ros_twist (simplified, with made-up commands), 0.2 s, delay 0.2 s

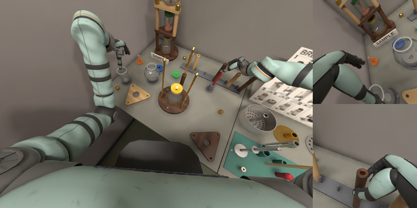R 582 -326 893, 28 50 -82, 87 -50 0, 11, tips 13 22 105, 13 55 106, 6 36 62. L 531 184 972, 0 0 -100, -99 17 0, 81, tips 13 10 103, 18 -89 104, 3 -90 105. Base. Head 4 55. Camera 141 3 1321, 43 4 -90, 7 -100 -1

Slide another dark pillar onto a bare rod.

right_twist: {linear: {x: 0.000, y: 0.000, z: 0.000}, angular: {x: 0.00, y: 0.00, z: 0.00}}
right_gripper: {position: 0.000}
right_thumb: {thumb_x: 0.000, thumb_y: 0.015, thumb_z: -0.010}
right_index: {index_x: 0.004, index_y: -0.013, index_z: -0.008}
right_middle: {middle_x: 0.000, middle_y: 0.000, middle_z: 0.000}
left_twist: {linear: {x: 0.000, y: 0.000, z: 0.000}, angular: {x: 0.00, y: 0.00, z: 0.00}}
left_gripper: {position: 0.081}
left_thumb: {thumb_x: 0.000, thumb_y: 0.000, thumb_z: 0.000}
left_index: {index_x: 0.000, index_y: 0.000, index_z: 0.000}
left_middle: {middle_x: 0.000, middle_y: 0.000, middle_z: 0.000}
cmd_vel: {linear: {x: 0.000, y: 0.000}, angular: {z: 0.00}}
head: {pan: 0.00, tilt: 0.00}
